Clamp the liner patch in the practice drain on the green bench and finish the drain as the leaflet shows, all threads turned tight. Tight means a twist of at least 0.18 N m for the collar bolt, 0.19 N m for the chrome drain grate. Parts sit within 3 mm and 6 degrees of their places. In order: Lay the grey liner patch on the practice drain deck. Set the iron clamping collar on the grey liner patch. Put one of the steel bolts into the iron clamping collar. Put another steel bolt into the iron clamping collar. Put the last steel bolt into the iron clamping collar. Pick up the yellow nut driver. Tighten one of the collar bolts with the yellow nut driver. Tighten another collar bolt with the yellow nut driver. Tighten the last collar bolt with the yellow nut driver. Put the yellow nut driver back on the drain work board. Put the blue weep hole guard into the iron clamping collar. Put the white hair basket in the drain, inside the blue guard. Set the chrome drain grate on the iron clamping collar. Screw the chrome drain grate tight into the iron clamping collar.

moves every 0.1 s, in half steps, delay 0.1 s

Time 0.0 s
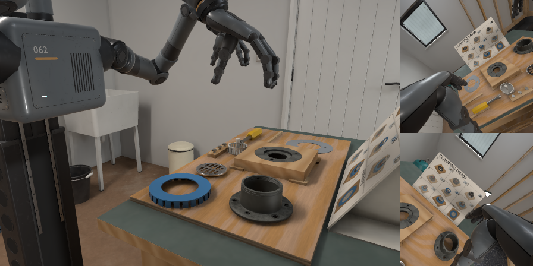C516 R519514396499600500590501456096t517487622i529606624m506607625r482607621e429475350 L523508508499600500411499545096t517513622i529394623m506393625r482393621e448518561

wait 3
R500502500e500494498 Le496496500
Re500490498
Re500488498 Le490492501
Re500488496 L498502500e488492501
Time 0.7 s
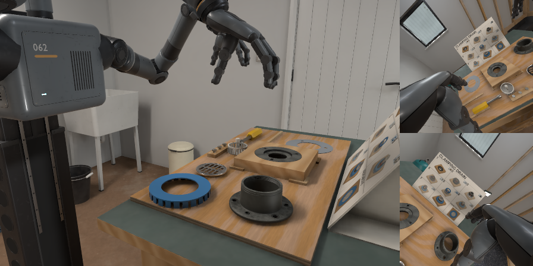C516 R520514396499600500590501456096t517487622i529606624m506607625r482607621e429473349 L523508508499600500411499545096t517513622i529394623m506393625r482393621e447517561

Re500486496 Le486490499
Re500484496 L500502498e486486499
Re500480496 L500502498e484484501
Re500478496 Le482482500
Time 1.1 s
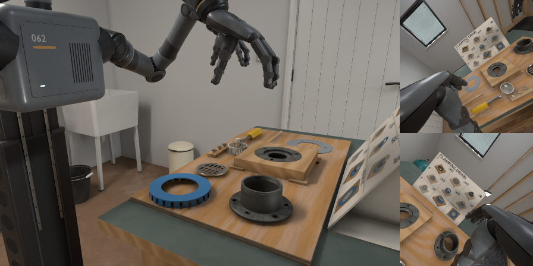C516 R519514396499600500590501456096t517487622i529606624m506607625r482607621e429471349 L523508508499600500411499545096t517513622i529394623m506393625r482393621e445515561

Re500478496 L500500500e480480500
R500502500e502476496 Le480478498
Re502474498 Le480476498
R500500498e502476498 Le480476498
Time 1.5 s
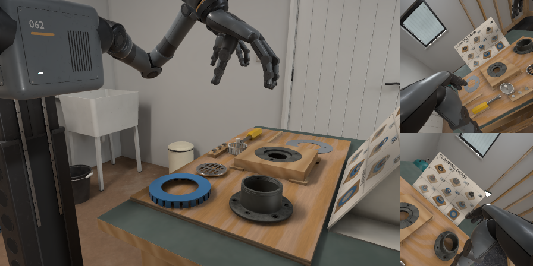C516 R520514396499600500590501456096t517487622i529606624m506607625r482607621e429464348 L523508508499600500411499545096t517513622i529394623m506393625r482393621e440509561

Re502478498 L502500500e480476498
Re502476498 Le480472498
Re502474500 Le480472498
Re502476500 L500500498e480474498
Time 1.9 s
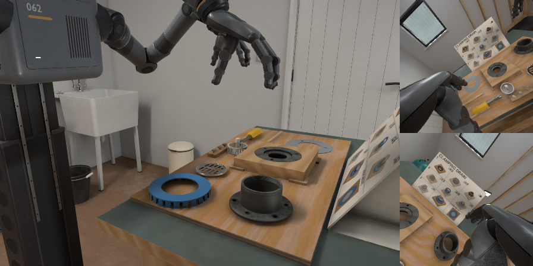C516 R520514396499600500590501456096t517487622i529606623m506607625r482607621e430461348 L523508508499600500411499545096t517513622i529394623m506393625r482393621e437505561

Re502476500 Le482472498
Re502478500 Le482472498
Re502478500 Le482472498
Re502478502 Le482472496
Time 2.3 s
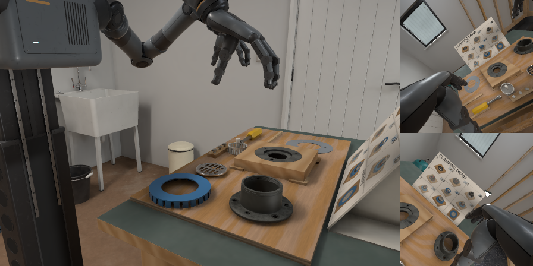C516 R519514396499600500590501456096t517487622i529606624m506607625r482607621e430454348 L523508508499600500411499545096t517513622i529394623m506393625r482393621e432497560

Re502476502 L500498500e482470496
Re504476502 Le482468496
R500500500e504478502 Le484470497
Re502484502 Le488478497
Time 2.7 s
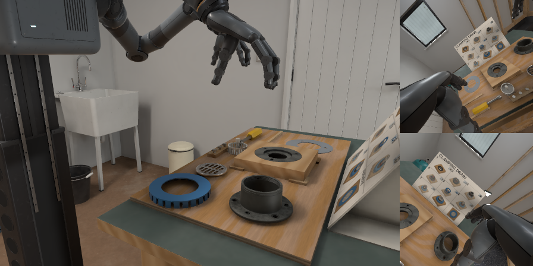C516 R519514396499600500590501456096t517487622i529606623m506607625r482607621e431450348 L523508508499600501411499545096t517513622i529394623m506393625r482393621e429492560

R500498498e502488502 Le492482499
Re502490502 L500498500e494486499
Le496490500
hold
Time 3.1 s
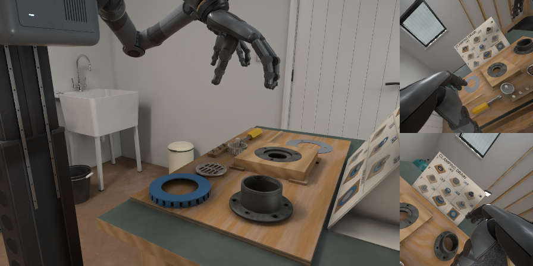C516 R519514396499600500590501456096t517487622i529606623m506607625r482607621e431447348 L523508508499600501411499545096t517513622i529394623m506393625r482393621e427488559

L500498500
hold
hold
hold
B502500501
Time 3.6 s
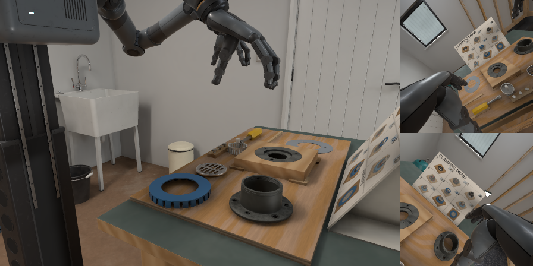C516 R519514396499600500590501456096t517487622i529606623m506607625r482607621e431447348 L523508508499600501411499545096t517513622i529394623m506393625r482393621e427488559

B512500503
B527500507
B539500511
B542501512
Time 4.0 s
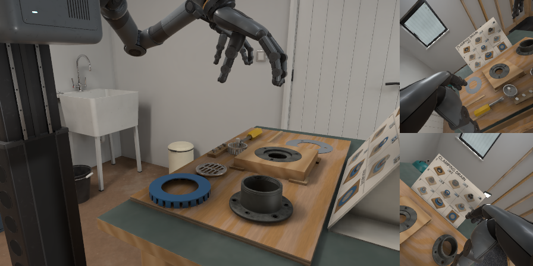C516 R528513395500600500590500457096t517487622i529606624m506607625r482607621e441447345 L529507507500600500410500544096t517513622i529394623m506393625r482393621e434488556

B536500510
B521500505
hold
hold
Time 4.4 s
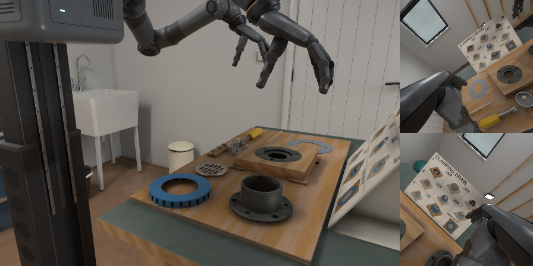C516 R543515391498600501591502459096t517487622i529606623m506607625r482607621e452447342 L542509503498600501409498542096t517513622i529394623m506393625r482393621e441488552

hold
hold
hold
hold
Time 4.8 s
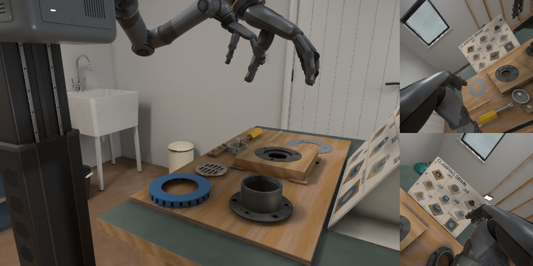C516 R537512394500600500591500459096t517487622i529606623m506607625r482607621e452447342 L536507506500600500409500542096t517513622i529394623m506393625r482393621e440488552

hold
hold
hold
hold
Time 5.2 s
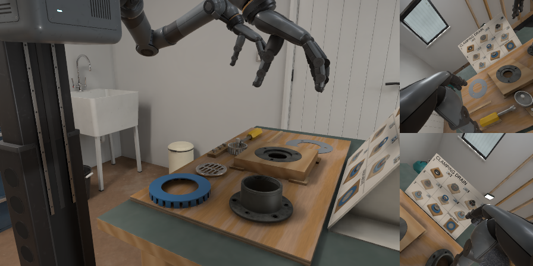C516 R540514392499600500591501459096t517487622i529606623m506607625r482607621e452447342 L540508504499600501409499542096t517513622i529394623m506393625r482393621e441488552

hold
hold
hold
hold
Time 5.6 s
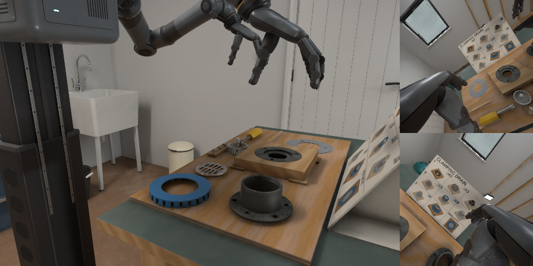C516 R540514393499600500591501459096t517487622i529606623m506607625r482607621e452447342 L539508505499600501409499542096t517513622i529394623m506393625r482393621e441488552

hold
Lm500501500
Lm500515500r501508501
Lm500547486r503537497
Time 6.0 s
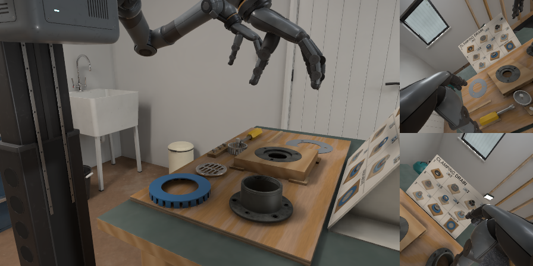C516 R539513393499600500591501459096t517487622i529606623m506607625r482607621e452447342 L538507505499600501409499542096t517513622i529394623m506394625r482393621e441488552

R502502498 Li500501500m500555466r505562472
Lm500543454r504555453
Lm500519464r502528452
Lr500506472
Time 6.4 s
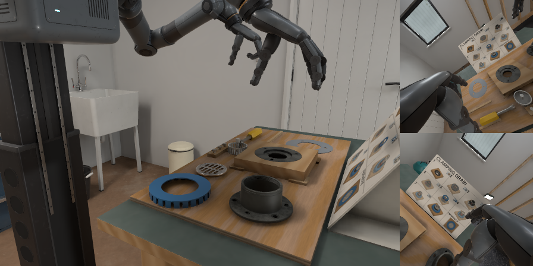C516 R539514392499600500591501459096t517487622i529606623m506607625r482607621e452447342 L539508505499600501409499542071t517513622i529395624m506455581r487460579e441488552

hold
Lr500500496
L512516495500502500500t500495502i499510502
L533544489500504500500t500489502i499516500
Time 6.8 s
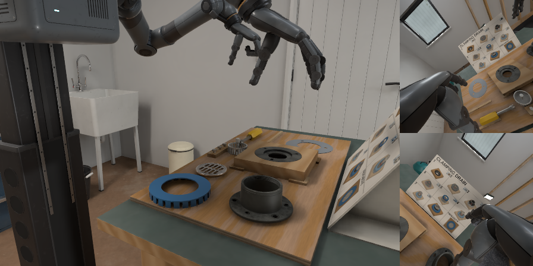C516 R539514393499600500591501459096t517487622i529606623m506607625r482607621e452447342 L539508505499600501409499542070t517513622i529395624m506456575r487460568e441488552

L556570485500508500500i499515498
L572592481500510500500t500490500i499512492
L580604479498510498500t500490496i499511486
L580608477498510498500t500489491i500505492
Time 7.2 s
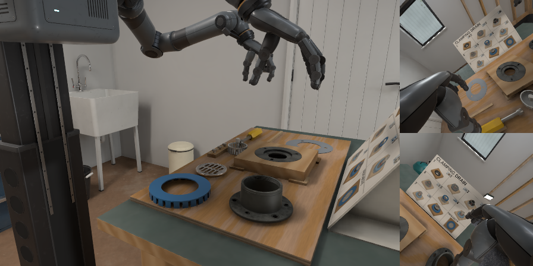C516 R539514393499600500591501459096t517487622i529606623m506607625r482607621e452447342 L553527501499600500412499548044t517498623i527418617m506456575r487460567e452491548

L579606475500510498500t500488485i500503493
L579604475500512498500t500491494i500502500
L579604475498512498500t500491502i499511496m500500497r500500498
L578602477498510498500t500500498i500501498m500500499r500500499
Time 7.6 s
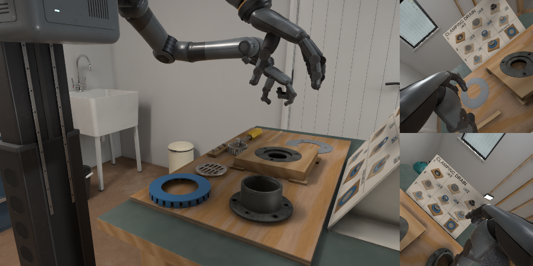C516 R539514393499600500591501459096t517487622i529606623m506607625r482607621e452447342 L570550497499600500417499555028t517485614i527424611m506456575r487460566e467496538

L568592478500508498500t500498497i500502499
L558576481500508498500t500502493i501495499m500500502r500500501
L537548487m500500501
L517520494
